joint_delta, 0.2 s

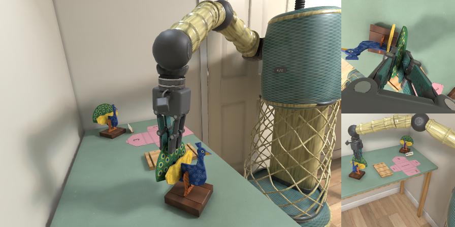R joints 110 -11 27 43 -30 -70 10, 980 79 162, 4 -10 -99, 36 -93 11, 13. Torso joints 642. Camera 1228 439 373, -55 -78 -29, -80 59 -8

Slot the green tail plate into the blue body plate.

R518499503491509476493500
